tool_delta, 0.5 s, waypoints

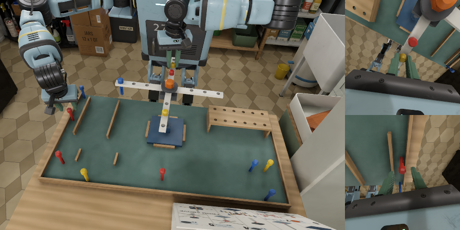R -362 694 629, -5 97 25, -98 0 -18, 42. L 35 522 713, 0 100 0, -98 0 -18, 17. Base. Camera 1630, 5 75 66, 100 -7 0

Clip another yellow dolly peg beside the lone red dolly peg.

R501501508500500500467 L501502500500500500518 B500500500
